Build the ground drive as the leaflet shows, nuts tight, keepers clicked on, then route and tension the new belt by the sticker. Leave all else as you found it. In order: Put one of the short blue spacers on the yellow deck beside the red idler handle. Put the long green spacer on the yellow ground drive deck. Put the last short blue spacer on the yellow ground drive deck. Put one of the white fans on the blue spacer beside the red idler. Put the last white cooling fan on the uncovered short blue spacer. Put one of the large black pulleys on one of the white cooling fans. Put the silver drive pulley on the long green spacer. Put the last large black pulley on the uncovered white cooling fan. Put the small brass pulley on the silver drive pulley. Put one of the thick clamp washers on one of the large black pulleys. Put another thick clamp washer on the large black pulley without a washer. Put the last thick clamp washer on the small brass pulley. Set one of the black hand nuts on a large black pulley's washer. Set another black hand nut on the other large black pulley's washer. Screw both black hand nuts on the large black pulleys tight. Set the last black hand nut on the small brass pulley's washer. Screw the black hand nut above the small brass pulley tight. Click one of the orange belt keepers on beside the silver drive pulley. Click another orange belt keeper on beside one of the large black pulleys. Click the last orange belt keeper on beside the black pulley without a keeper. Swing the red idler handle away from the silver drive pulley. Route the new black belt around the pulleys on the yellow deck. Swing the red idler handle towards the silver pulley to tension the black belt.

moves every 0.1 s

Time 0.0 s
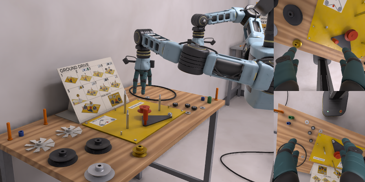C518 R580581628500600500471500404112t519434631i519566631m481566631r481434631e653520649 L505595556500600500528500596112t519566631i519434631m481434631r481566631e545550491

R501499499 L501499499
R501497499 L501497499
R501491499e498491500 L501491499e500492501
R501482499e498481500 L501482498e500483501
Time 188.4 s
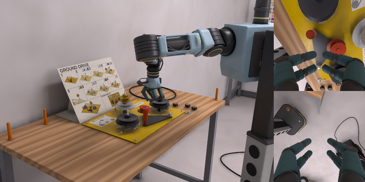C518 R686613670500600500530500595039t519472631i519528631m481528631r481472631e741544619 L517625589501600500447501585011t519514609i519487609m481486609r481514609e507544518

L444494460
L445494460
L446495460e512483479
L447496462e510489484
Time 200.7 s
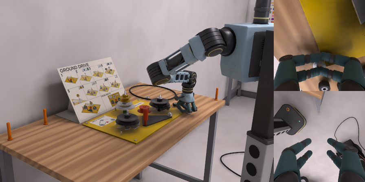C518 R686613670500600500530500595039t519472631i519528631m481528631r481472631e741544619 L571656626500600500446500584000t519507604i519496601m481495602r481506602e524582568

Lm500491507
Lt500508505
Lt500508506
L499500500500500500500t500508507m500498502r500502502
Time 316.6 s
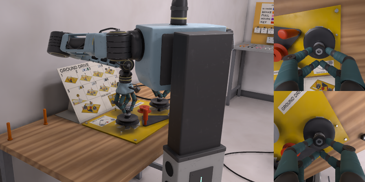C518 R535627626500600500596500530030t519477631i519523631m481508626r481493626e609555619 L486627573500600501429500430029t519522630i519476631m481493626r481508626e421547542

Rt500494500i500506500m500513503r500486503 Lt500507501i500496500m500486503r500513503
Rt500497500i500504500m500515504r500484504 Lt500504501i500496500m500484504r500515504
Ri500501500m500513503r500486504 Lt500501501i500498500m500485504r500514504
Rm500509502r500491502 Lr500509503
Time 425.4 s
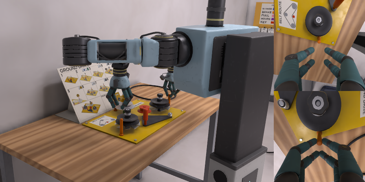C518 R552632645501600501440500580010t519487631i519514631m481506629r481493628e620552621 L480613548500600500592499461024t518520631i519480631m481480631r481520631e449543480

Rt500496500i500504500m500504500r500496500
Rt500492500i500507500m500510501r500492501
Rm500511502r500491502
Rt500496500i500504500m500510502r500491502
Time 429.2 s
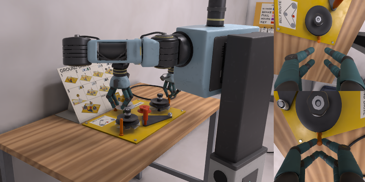C518 R552633645499600500440499580006t519490629i519512630m481504628r481494628e620553621 L481613548500600500592500461024t518520631i519480631m481480631r481520631e449543480

R501513500t500529481i500457465m500466470r500534471
hold
Rt500530480i500456463m500465468r500535469
R502509499t500531479i500455460m500463465r500537466
R502506499t500532478i500454459m500462464r500538465
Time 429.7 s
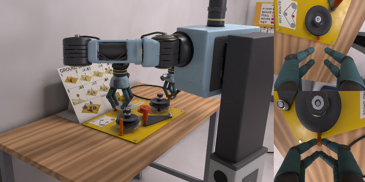C518 R552633645499600500440499580006t518489629i519511630m481504628r481495628e620553621 L481613547500600500592500461024t518520631i519480631m481480631r481520631e449543480

R502502499i500454458m500462463r500538464
R502500499
R502499499
hold
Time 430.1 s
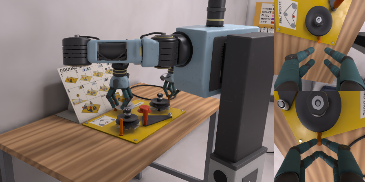C518 R552633645499600500440500580006t519489629i519511630m481504628r481495628e621553621 L480613548501600500592499461024t518520631i519480631m481480631r481520631e449543480

R501500499 L501499499
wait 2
Rt500531480i500456462m500464467r500536468
R501499499t500526485i500460471m500469475r500531476
R501498499t500521489i500466479m500475483r500525483
R501497499t500516493i500474486m500482489r500518490
R501496499t500510496i500482492m500490495r500510495
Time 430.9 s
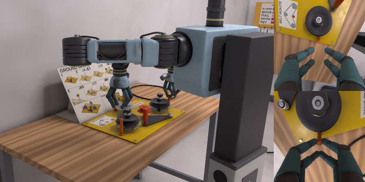C518 R552633645500600500440500580007t519489630i519512630m481504628r481494628e621553621 L480613548500600500592499461024t518520631i519480631m481480631r481520631e449543480

R501495499t500507498i500487495m500496498r500504498
R501495499t500506498i500489496m500498499r500502499
Rt500505499i500491497m500499500r500501500
Rt500504499i500492497m500501500r500499500
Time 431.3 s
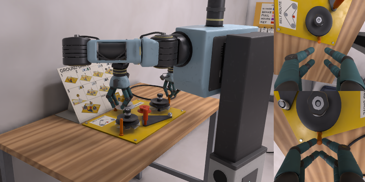C518 R552632645501600500440500580009t519488630i519513631m481505629r481493629e621552621 L480613548500600500592499461024t518520631i519480631m481480631r481520631e449543480

Ri500493497m500501500r500499500
Rt500503498m500501500r500499500
Rt500503499i500494498m500501501r500499501
Rm500501501r500499501
Rt500503499i500495498m500501501r500498501
Rt500501499i500497499r500499500
Rt500500499i500499500m500499499r500501499
Rt500498500i500502500m500501499r500499499
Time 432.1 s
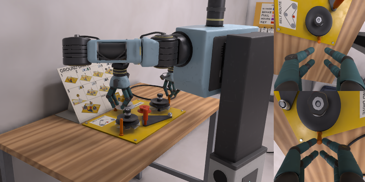C518 R552632645500600500440500580011t519487631i519514632m481508630r481490630e621552621 L480613548500600500592500461024t518520631i519480631m481480631r481520631e449543480

Rt500496500i500504500m500504500r500496500
Rt500493501i500507500m500509501r500493501
Rt500495500i500505499m500510501r500492501
Rm500508501r500494501
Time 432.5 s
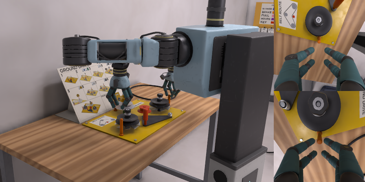C518 R552631645500600500440500580021t519482631i519519632m481513630r481486630e621552621 L480613548500600500592500461024t518520631i519480631m481480631r481520631e449543480

Rm500505501r500496501
Rr500497501
hold
Rm500501500
hold
Rm500501500
hold
R501498499t500499500m500501500r500499500 L501500500t500507500i500493500m500493500r500507500
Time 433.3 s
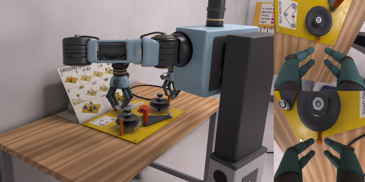C518 R552632645500600500440500580024t519480631i519521631m481520631r481480631e621552621 L480613548500600500592500461025t518520631i519480631m481480631r481520631e449543480

R501491499m500501500 L505500504500502500500t500509500i500491500m500491500r500509500
R501481499r500499500 L510501509500505500500
R501466499 L519502518500510500500
R501455499e506482501 L527504527500514500500
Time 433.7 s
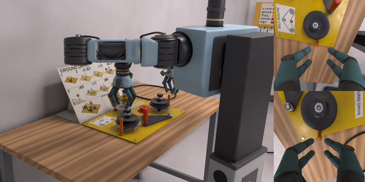C518 R552624645500600500440500580025t519479631i519521631m481521631r481479631e622550621 L484613552500600499589499454041t518529631i519471631m481471631r481529631e449544484

R501456500 L534505534500517500500
R501465500 L537505538501519500500e511501555
R501479499 L539505539501520500500e515502555
R500490499 L539506539501521500500
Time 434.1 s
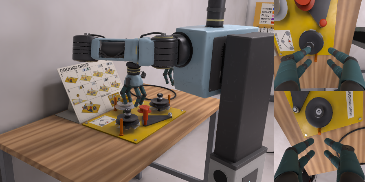C518 R552614645500600500440500580025t519479631i519521631m481521631r481479631e624546621 L495615563500600499579499438042t518529631i519471631m481471631r481529631e452544502

L536508536501520500500
L531511531501517500500
L521514520501511500500
L511516510501506500500
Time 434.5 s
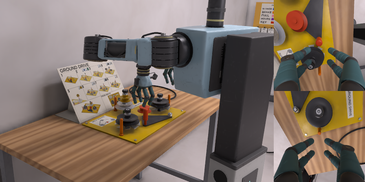C518 R552613645500600500440500580025t519479631i519521631m481521631r481479631e624545621 L507620575500600499564499423042t518529631i519471631m481471631r481529631e459547517

L504512503
hold
hold
hold
hold
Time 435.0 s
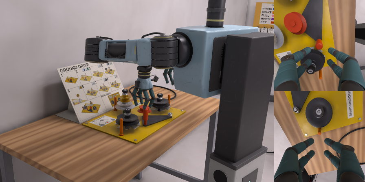C518 R552613645500600500440500580025t519479631i519521631m481521631r481479631e624545621 L508622576500600499563500422042t518529631i519471631m481471631r481529631e460549518

L500504499
L500510499501500500500
L500518499
L500522499
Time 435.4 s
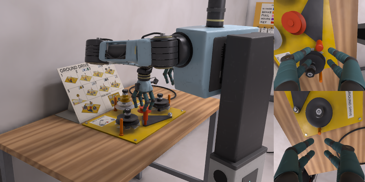C518 R552613645500600500440500580025t519479631i519521631m481521631r481479631e624545621 L508626576500600500563500422042t518529631i519471631m481471631r481529631e461550518

L500522499
L500518498
L500511498
hold
